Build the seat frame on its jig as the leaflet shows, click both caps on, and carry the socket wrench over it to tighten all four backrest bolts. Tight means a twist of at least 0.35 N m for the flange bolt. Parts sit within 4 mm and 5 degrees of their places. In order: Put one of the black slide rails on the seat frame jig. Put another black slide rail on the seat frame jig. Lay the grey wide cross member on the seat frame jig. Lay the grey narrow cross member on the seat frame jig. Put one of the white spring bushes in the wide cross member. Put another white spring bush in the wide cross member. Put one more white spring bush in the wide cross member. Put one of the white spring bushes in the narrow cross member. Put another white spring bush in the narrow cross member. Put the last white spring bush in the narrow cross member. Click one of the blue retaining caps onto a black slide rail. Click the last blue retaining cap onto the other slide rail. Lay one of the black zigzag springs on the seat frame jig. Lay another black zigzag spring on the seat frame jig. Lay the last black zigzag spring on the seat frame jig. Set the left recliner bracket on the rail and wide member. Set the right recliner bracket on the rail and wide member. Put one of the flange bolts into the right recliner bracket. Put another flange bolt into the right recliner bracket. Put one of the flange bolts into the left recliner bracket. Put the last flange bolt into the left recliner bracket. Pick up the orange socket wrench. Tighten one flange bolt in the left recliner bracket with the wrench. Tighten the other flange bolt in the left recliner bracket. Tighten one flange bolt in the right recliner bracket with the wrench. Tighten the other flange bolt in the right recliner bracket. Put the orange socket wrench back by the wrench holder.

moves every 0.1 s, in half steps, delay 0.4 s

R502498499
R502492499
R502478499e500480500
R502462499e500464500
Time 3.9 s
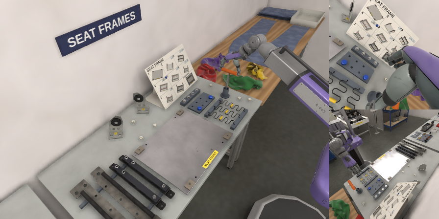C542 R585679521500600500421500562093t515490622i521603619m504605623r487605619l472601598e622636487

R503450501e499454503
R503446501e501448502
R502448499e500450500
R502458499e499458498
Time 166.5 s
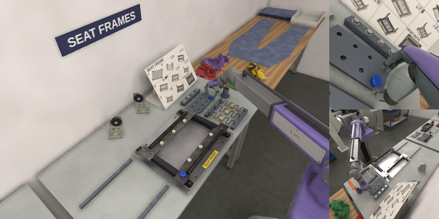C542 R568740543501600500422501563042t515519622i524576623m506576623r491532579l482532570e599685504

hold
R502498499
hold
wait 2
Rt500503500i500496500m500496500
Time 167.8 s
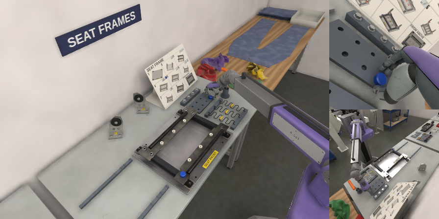C542 R568744543501600500422501563034t515523622i524572623m506572623r491532579l482532570e598689505

Rt500499500i500494499m500499500
Rt500501500i500499500m500498500
Rt501515496i498493499m499492497r500499497l501500499
Rt503530489i498488497m499486494r500499496l501499496
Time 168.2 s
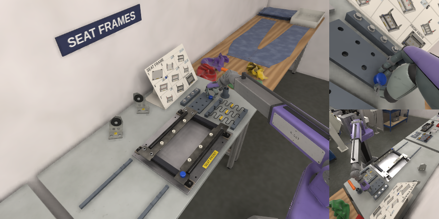C542 R568744543501600500422501563025t515526622i524566623m506566623r491532579l482532570e598689505

Rt503528489
Rt503528489i498486496m500485494r500499496l501499496
Ri497486496r500499496l502500496
Rr500499496
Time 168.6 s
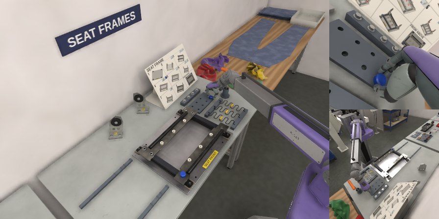C542 R568744543501600500422501563022t515526622i524563623m506564623r491532578l482532570e599689505

Rr500499496l501500496
Rr500499496l500499496
hold
R501494497r500499496l500500497
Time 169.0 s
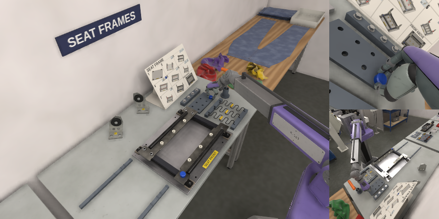C542 R568744543501600500422501563019t515529622i524562623m506564623r491531574l483531565e599689505

R500472496r500499496
R501450486
R503442451500494500500r500500496l500500499
R503450414500486500500
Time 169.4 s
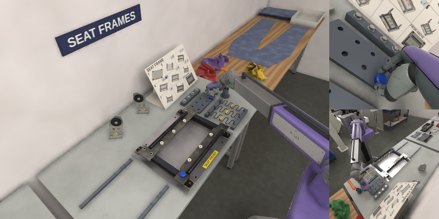C542 R568744543501600500422501563019t515529622i524562623m507564623r491529570l483530559e599689505

R504462386501482502500t503529487i498486496m499484493r500500497
R506474374500480500500t504532485i497484495m499482492r500500497
R506482369498480501500t505535482i497482494m499480490
R505484367498480501500t505536482i496481494
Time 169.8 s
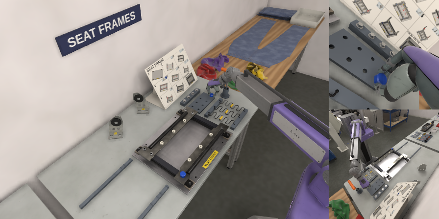C542 R568735537501600500421501561019t515529622i524562623m507564623r492528566l483531557e599682501

R505484365498480501500m497479490
R505484365498480501500i497483494
R505484367497480499500
R504484370497478499500
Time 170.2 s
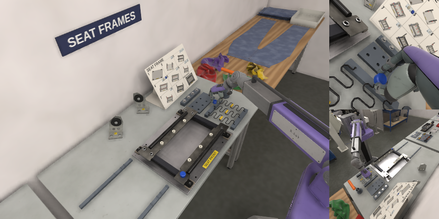C542 R569730512500600501413500550019t515528622i524561623m509564623r492528564l483531556e602677480

R504486379498480501500
R504486391498482501500
R503490409498486501500
R502492433497490499500
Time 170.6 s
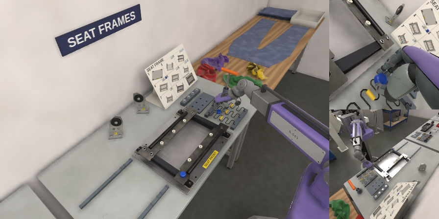C542 R570727488500600501408500539018t515529622i525561623m506563623r492528564l483531556e605674457

R503496464497494499500
Rt506536481
hold
hold
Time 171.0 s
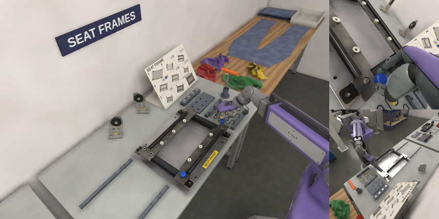C542 R571724465500600501404499527018t515529622i525561622m506563623r492528564l483531556e607671438

hold
R499518498501500502500
R500534496504498503500
R501528497505498502500t506536482i495482494
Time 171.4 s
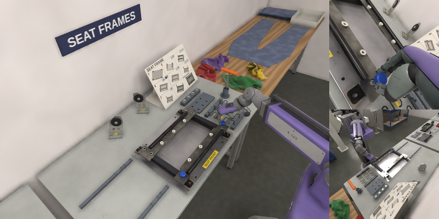C542 R571724462500600500403500525018t515529622i526561622m506564623r492528564l483531556e608671435

R502510499
hold
hold
R500502500
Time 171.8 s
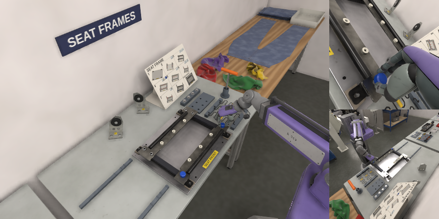C542 R571728461499600501403499524018t515530622i526561622m506564623r492528564l483531556e608674435

R500506500
R500508500
R500508500
R500508500t503535482i497480494
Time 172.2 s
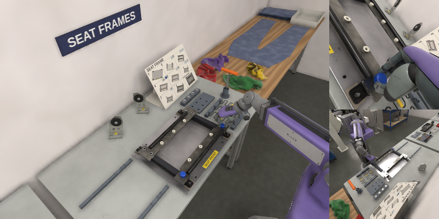C542 R571729461499600503403498524018t517529622i524563623m506563623r492528564l483531556e608675434

R500508500
R502508499500502500500
R502510499
R502512499
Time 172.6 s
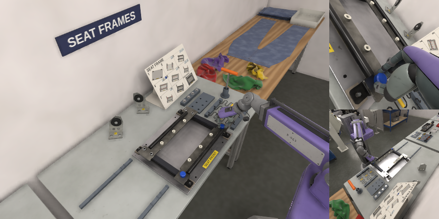C542 R571731462499600503403498524018t517529622i524562623m506563623r492528564l483531556e608677434

R501514502
R502514499
R500500500
R500498500
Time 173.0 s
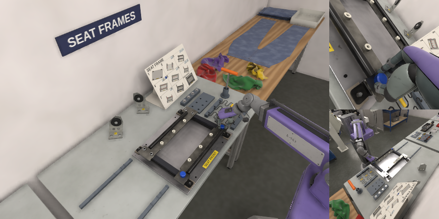C542 R571732462499600503403498525018t516529622i525561623m506563623r492528564l483531556e608678434

hold
hold
hold
hold
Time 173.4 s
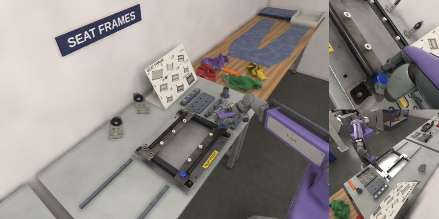C542 R571732462499600503403498525018t516529622i525561623m505563623r492528564l483531556e608678434

R502498499
hold
R502496499
hold
R502496499
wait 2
Rt501520493i498491498m500490496r500500499
Rt499500500i499500500m500501500r500500499l500500499
Rt500499500i500501500r499500500l500500499
R502496499r499500500l500500501
R502496499t500500499i501500500m500500499r500500501l500500501
R502496499t500500499i500501500m500500499r501500500
R502494499t500496499i500504500m500504499l500500501
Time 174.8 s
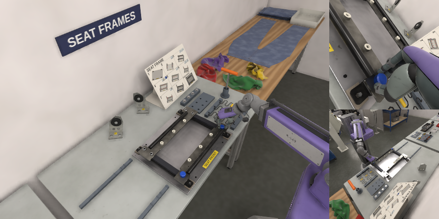C542 R571732462499600502403498525021t516527622i524562623m505564624r492528564l483531556e608678434

R502492499t500494500i499510500m500508500r500500503l500500505
R502486499t499493500i499512499m501512499r499503507l500500509
R500480500i499508500m501507500r499502509
R500482500t499498500m501502500r500501506l500501508
Rr500500505
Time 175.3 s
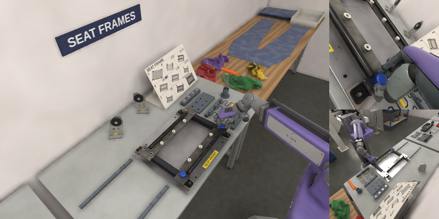C542 R571731462499600503403498525025t516526621i525565623m505567623r492528565l482531556e608677434

Rm500499500r500501503l500502504
Rr500501503l500501502
Rl500501502
hold
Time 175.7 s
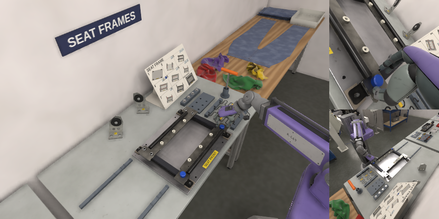C542 R571728462499600503403498525041t515519621i524575623m506576623r491530574l482531565e608675434

Rl500500502
R500500500
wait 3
R502486517503508501500t500498500i500503499m500503500
R507476537504516498500t500494500i500506499m500507500
R512490567507530496500t500491500i500509499m500510500
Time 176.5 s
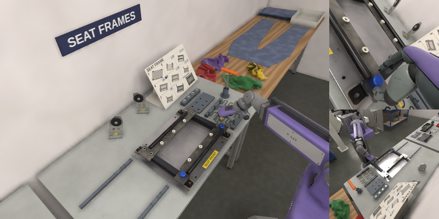C542 R571728462499600503403498525041t515519621i524575624m506575623r492531578l482532570e608675434

R515514590510540492500t500489501i500511500m500511500
R516534599510546492500t500488501i500511500m500511500
R513542591510542492500t500488500i500511499m500511500
R512546567508530493500t500490500i500508499m500509500
R508544539506518494500i500505499
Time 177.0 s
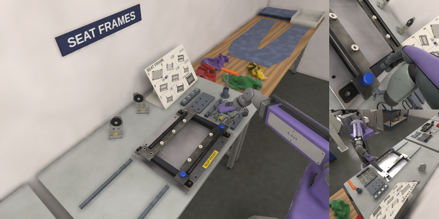C542 R572726469501600505406499535051t515515621i524581623m506581623r492531578l482532570e608672437

R503528519
R501510506502504499500
hold
R501498497
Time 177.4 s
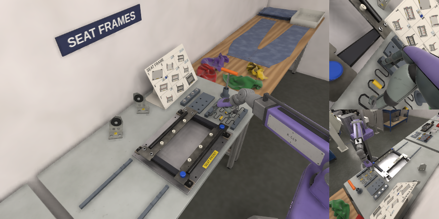C542 R575734487507599509420501559078t515501622i524594622m506594623r492531578l482532570e604679446

hold
hold
Rt500501500i499502499m498501500
hold
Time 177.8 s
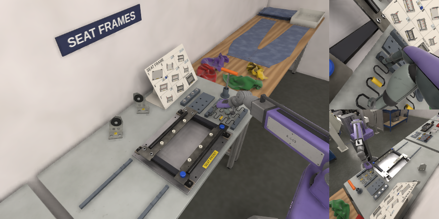C542 R575737489509599509422501563083t515498622i524596621m507597623r492531578l482532570e603682447

Ri498502500
Rm499500500
Ri498500500
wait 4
R502514499
R502528499
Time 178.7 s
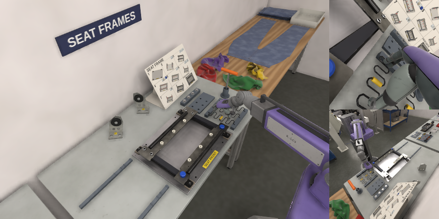C542 R575737489509599510422501563084t515499622i521598621m504597623r492531578l482532570e603682447

R502530499
R500522500
R500518500
R500514500
R502508499
hold
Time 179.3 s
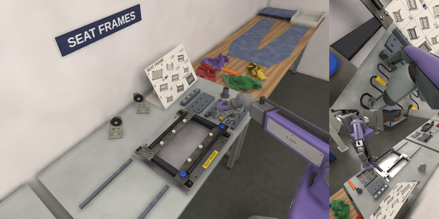C542 R575742489509599510422501563084t515499622i521598621m504597623r492531578l482532570e603685447

Rt501501500
Rt501502500
hold
Rt501502499i500499500m500498500
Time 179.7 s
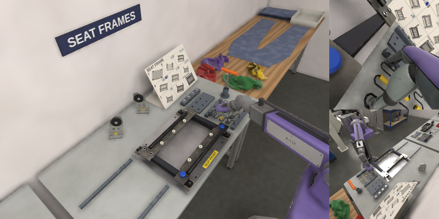C542 R575745489509599510422501563083t515499622i521598621m504597623r492531578l482532570e603688447

Rt501502499
hold
Rt500502500i501499500
Rm500498500
Rt499502500m500497500
hold
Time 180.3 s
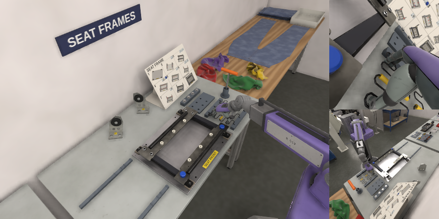C542 R575745489509599510422501563081t516501621i521598621m504596623r492531578l482532570e603688447

Rm499497500
Rt499502500i499499500
hold
hold
R500490500
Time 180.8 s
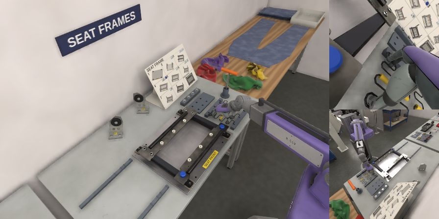C542 R575745489509599510422501563081t516501622i522598620m504596623r492531578l482532570e603688447

R500484500
R502486499
hold
hold
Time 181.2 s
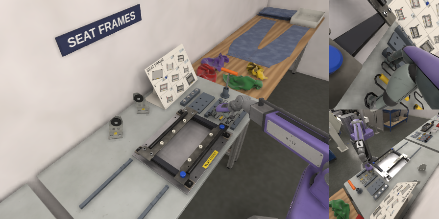C542 R575745489509599510422501563080t515501622i521598620m503596623r492531578l482532570e603688447

hold
R500486500
R499472498
R497458495
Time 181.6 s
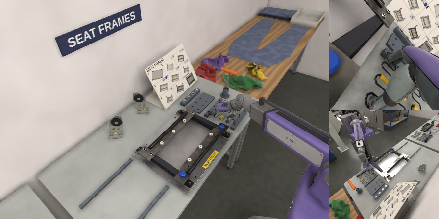C542 R575743489509599510422501563080t515501622i521598620m503596623r492531578l482532570e603686447

R496450489499500498500
R480444472
R464444456500498496500
R450448443498496496500
R443456438498496496500
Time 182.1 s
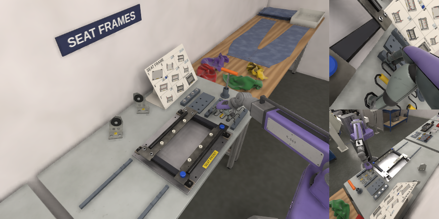C542 R575738489509599510422501563080t515501622i521598620m503596623r492531578l482532570e603683447

R437468436
R431476437
R428484439
R426490440498500501500
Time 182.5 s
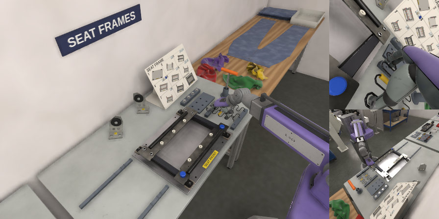C542 R569727481511599509422503562080t515501622i521598620m503596623r492531578l482532570e598673440

R425494443
R425496443
R424498441499502503500
R427500442
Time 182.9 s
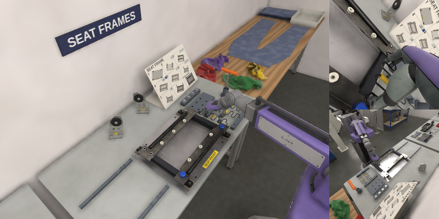C542 R555722468512599509421504561080t515501622i521598620m503596623r492531578l482532570e587669429

R428502439499502503500
R429502437
R431504437
R433506436501500502500
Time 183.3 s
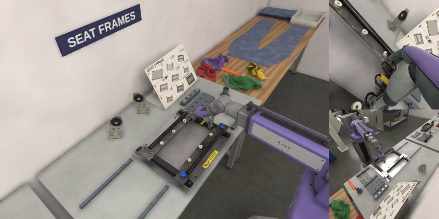C542 R539722457512599508422504562080t515501622i521598620m503596623r492531578l482532570e574668420

R433508432
R436508430501500502500
R437508432
R440508433501500502500
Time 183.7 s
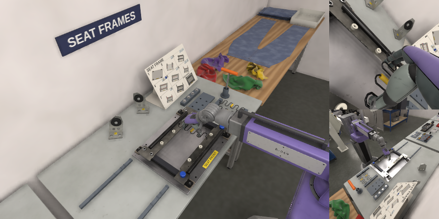C542 R524722444512599508422504563080t515501622i521598620m503596623r492531578l482532570e562669410

R448506442
R459504454
R477500474
hold
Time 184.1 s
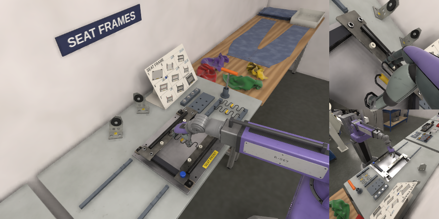C542 R511724430511599509422503563080t515501622i521598620m503596623r492531578l482532570e551671398

hold
hold
hold
hold
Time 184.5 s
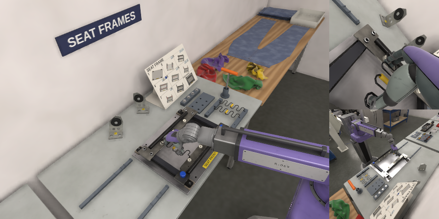C542 R502726421511599510422502563080t515501622i521598620m503596623r492531578l482532570e543672390

R504498503
hold
hold
hold
R504508498504498500500
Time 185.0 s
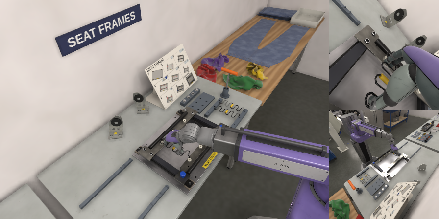C542 R502726420511599510422502563080t515501622i521598620m503596623r492531578l482532570e543672390

R504520498507498501500
R504522500506498499500
R503516501
R501506502
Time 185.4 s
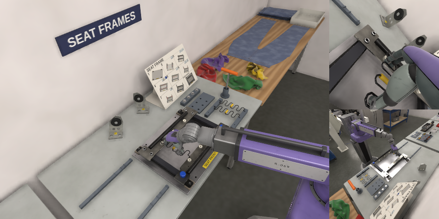C542 R502726421511599510422502563080t515501622i521598620m503596623r492531578l482532570e543672391

R503502501
hold
hold
hold
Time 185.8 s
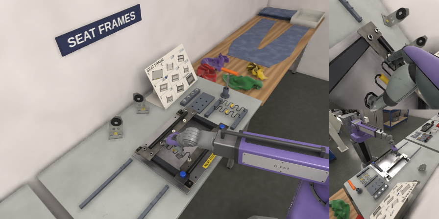C542 R502730421511598514422500562080t515501622i521598620m503596623r492531578l482532570e543676389

R501504502
R500510500501500502500
R500512500
R503510501
R503506501
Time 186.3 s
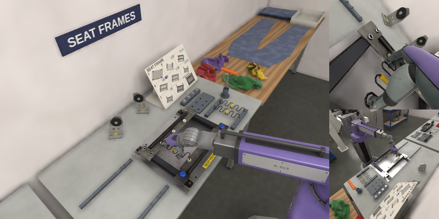C542 R502730421511598514422500562080t515501622i521598620m503596623r492531578l482532570e543676389

hold
hold
hold
Rt499497500i500502499m500503500
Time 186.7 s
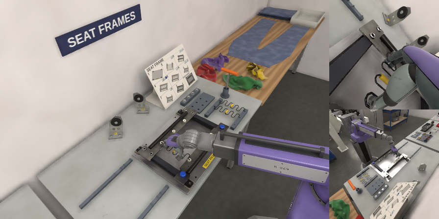C542 R502733421510598514422500562080t515501622i521598620m503596623r492531578l482532570e543678389

hold
Rt499497500i500503499m500504500
Rt499497500i500501500m500502500
Ri500499501
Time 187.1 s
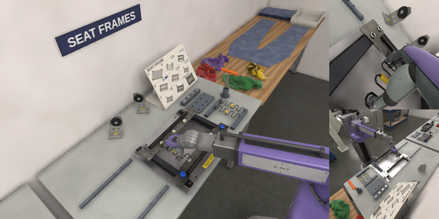C542 R502733421510598514422500562080t515502622i521598620m503596623r492531578l482532570e543679389

hold
Ri500501500
Rt500499499
Rt501500499
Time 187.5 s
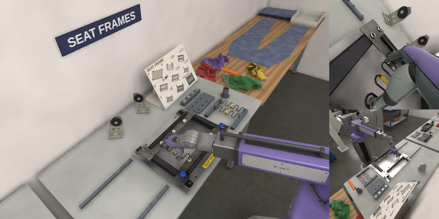C542 R502733421510598514422500562084t514500622i521599620m503598623r492531578l482532570e543679389

Rt501501499m500501499
hold
hold
Ri500501499m500500501
R501496502497500499500t500501500
